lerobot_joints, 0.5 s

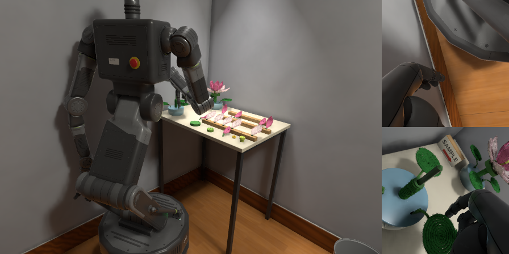R joints 26 10 -52 107 -10 -101 51, 416 -52 855, -1 -16 -99, 99 -11 1, 47, tips 15 5 125, 15 88 126, 7 45 63, -10 43 56, -22 41 51. L joints -24 13 -30 32 -13 -13 43, -154 289 415, -67 10 -73, -74 -3 67, 96, tips 15 12 123, 21 -106 124, 4 -106 125, -13 -107 122, -28 -104 102. Torso joints 353. Base. Camera -910 -615 1256, 87 33 -36, 37 -93 3
{"right_j1.pos": 25.7, "right_j2.pos": 10.0, "right_j3.pos": -51.9, "right_j4.pos": 107.2, "right_j5.pos": -10.0, "right_j6.pos": -101.1, "right_j7.pos": 51.0, "right_grip.pos": 49, "right_thumb_x.pos": 15.1, "right_thumb_y.pos": 5.2, "right_thumb_z.pos": 124.7, "right_index_x.pos": 15.3, "right_index_y.pos": 88.4, "right_index_z.pos": 125.6, "right_middle_x.pos": 6.6, "right_middle_y.pos": 45.2, "right_middle_z.pos": 62.6, "right_ring_x.pos": -10.3, "right_ring_y.pos": 42.7, "right_ring_z.pos": 55.7, "right_little_x.pos": -21.8, "right_little_y.pos": 41.5, "right_little_z.pos": 50.8, "left_j1.pos": -23.5, "left_j2.pos": 13.4, "left_j3.pos": -29.5, "left_j4.pos": 32.3, "left_j5.pos": -12.8, "left_j6.pos": -12.9, "left_j7.pos": 42.7, "left_grip.pos": 100, "left_thumb_x.pos": 15.1, "left_thumb_y.pos": 12.0, "left_thumb_z.pos": 123.1, "left_index_x.pos": 21.1, "left_index_y.pos": -105.7, "left_index_z.pos": 124.2, "left_middle_x.pos": 4.0, "left_middle_y.pos": -106.2, "left_middle_z.pos": 125.3, "left_ring_x.pos": -12.5, "left_ring_y.pos": -106.9, "left_ring_z.pos": 121.5, "left_little_x.pos": -28.1, "left_little_y.pos": -104.4, "left_little_z.pos": 102.2, "t1.pos": 352.9, "forward.pos": 0.0, "left.pos": 0.0, "turn_left.pos": 0.0}

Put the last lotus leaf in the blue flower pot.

{"right_j1.pos": 25.2, "right_j2.pos": 9.8, "right_j3.pos": -52.1, "right_j4.pos": 106.1, "right_j5.pos": -10.9, "right_j6.pos": -100.5, "right_j7.pos": 52.0, "right_grip.pos": 33, "right_thumb_x.pos": 15.7, "right_thumb_y.pos": 20.3, "right_thumb_z.pos": 124.6, "right_index_x.pos": 15.9, "right_index_y.pos": 74.2, "right_index_z.pos": 125.4, "right_middle_x.pos": 6.6, "right_middle_y.pos": 44.7, "right_middle_z.pos": 63.3, "right_ring_x.pos": -10.5, "right_ring_y.pos": 43.0, "right_ring_z.pos": 55.3, "right_little_x.pos": -21.1, "right_little_y.pos": 40.7, "right_little_z.pos": 51.7, "left_j1.pos": -23.5, "left_j2.pos": 13.4, "left_j3.pos": -29.5, "left_j4.pos": 32.3, "left_j5.pos": -12.8, "left_j6.pos": -12.8, "left_j7.pos": 42.7, "left_grip.pos": 100, "left_thumb_x.pos": 15.1, "left_thumb_y.pos": 12.0, "left_thumb_z.pos": 123.1, "left_index_x.pos": 21.1, "left_index_y.pos": -105.7, "left_index_z.pos": 124.2, "left_middle_x.pos": 4.0, "left_middle_y.pos": -106.2, "left_middle_z.pos": 125.3, "left_ring_x.pos": -12.5, "left_ring_y.pos": -106.9, "left_ring_z.pos": 121.5, "left_little_x.pos": -28.1, "left_little_y.pos": -104.4, "left_little_z.pos": 102.2, "t1.pos": 352.9, "forward.pos": 0.1, "left.pos": 0.1, "turn_left.pos": 0.0}
